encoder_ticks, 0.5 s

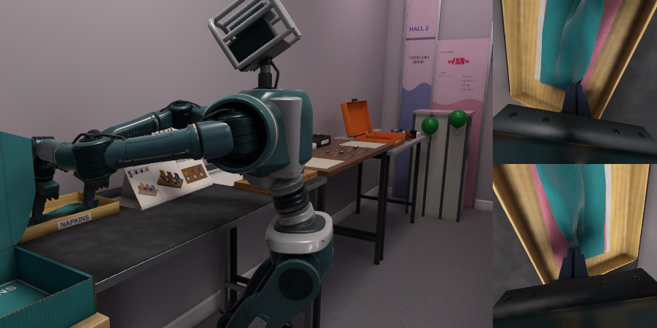R joints 92 1 -107 58 -97 73 -10, 599 -3 884, 28 -10 -95, 90 -31 30, 2. L joints 80 25 -83 61 -103 71 106, 650 164 888, 28 -12 -95, -90 32 -31, 2. Torso joints 370. Base. Camera -194 1153 1263, 23 -96 -19, -97 -23 0
3093,2056,827,2712,945,2875,1933,2,2962,2337,1104,2742,874,2855,3258,2,370,0,0,2048

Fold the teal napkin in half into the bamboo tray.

3081,2063,834,2722,960,2876,1931,0,2953,2342,1096,2751,877,2870,3263,0,370,0,0,2048
